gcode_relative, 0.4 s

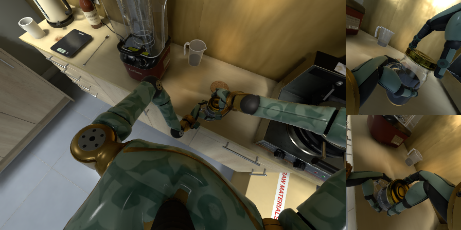R 422 -15 122, 0 0 -100, 80 60 0, 78, tips 13 -6 105, 18 85 106, 4 84 106. L 420 -11 57, 52 -81 -28, -84 -55 0, 65, tips 13 -2 105, 17 -79 106, 3 -79 105. Camera 108 26 610, 34 19 -92, 47 -88 0

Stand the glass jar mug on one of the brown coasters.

T1 G91 G1 X0.5 Y0.9 Z0.2 A0.0 B0.2 C19.7 S77.7
T2 G91 G1 X0.0 Y0.6 Z0.1 A0.0 B0.0 C0.0 S49.7
